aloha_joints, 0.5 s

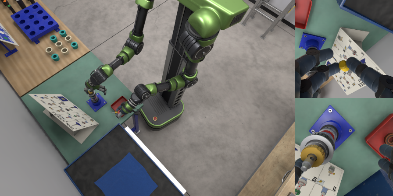R joints -24 16 89 -31 -79 -129, 584 -58 1051, 1 0 -100, -88 47 0, 105, tips 0 -63 145, 12 59 146, -12 59 147. L joints -4 -14 126 -18 -52 -126, 526 183 1130, 51 -28 -82, 75 61 26, 12, tips 0 12 146, 12 -24 147, -12 -11 147. Torso joints 832. Base. Camera 592 595 2257, -23 -33 -92, -86 51 3
[-0.075, -0.245, 2.205, -0.317, -0.906, -2.194, 0.10, 0.000, 0.012, 0.146, 0.012, -0.024, 0.147, -0.012, -0.011, 0.147, -0.419, 0.274, 1.560, -0.545, -1.382, -2.247, 0.83, 0.000, -0.063, 0.145, 0.012, 0.059, 0.146, -0.012, 0.059, 0.147, 0.832, 0.000, 0.000, 0.000]

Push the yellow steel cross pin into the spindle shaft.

[-0.073, -0.246, 2.205, -0.316, -0.905, -2.195, 0.00, 0.000, 0.004, 0.143, 0.012, -0.024, 0.147, -0.012, 0.001, 0.143, -0.384, 0.217, 1.637, -0.524, -1.379, -2.296, 0.79, 0.000, -0.057, 0.146, 0.012, 0.059, 0.146, -0.012, 0.059, 0.147, 0.832, 0.000, 0.000, -0.001]
